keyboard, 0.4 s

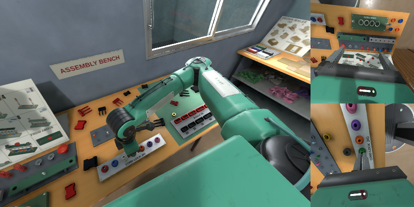R -100 513 200, 1 100 0, 47 -1 -88, 4. L -502 285 55, 1 100 -1, -91 0 -42, 110. Base. Camera 570, 0 74 68, 100 0 0

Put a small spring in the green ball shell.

R> f2
